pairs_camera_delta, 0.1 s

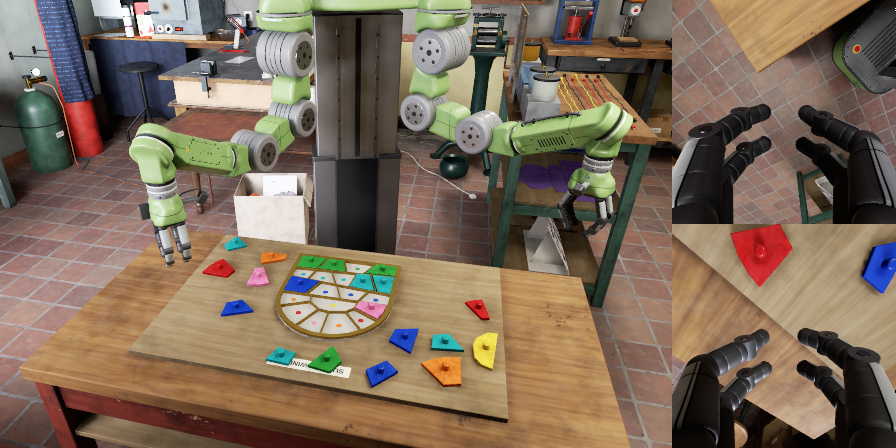R -358 67 1132, 1 87 49, 49 42 -76, 26, tips 18 -21 146, 18 21 147, -18 21 146, -18 -21 146. L 586 5 1221, 1 87 49, -69 -35 63, 26, tips 18 21 147, 18 -21 147, -18 -21 147, -18 21 147. Base. Camera 716, -1 -87 -49

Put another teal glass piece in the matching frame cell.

R: position x=+0 y=+0 z=+0 rotation rx=+0.0 ry=+0.0 rz=-0.1 grip=+1 thumb thumb_x=+0 thumb_y=-1 thumb_z=+0 index index_x=+0 index_y=+1 index_z=+0 middle middle_x=+0 middle_y=-1 middle_z=+0 ring ring_x=+0 ring_y=+0 ring_z=+0 | L: grip=+1 thumb thumb_x=+0 thumb_y=+0 thumb_z=+1 index index_x=+0 index_y=+0 index_z=+0 middle middle_x=+0 middle_y=+0 middle_z=+0 ring ring_x=+0 ring_y=+1 ring_z=+0 | base forward=+1 left=+4 turn_left=-4.0
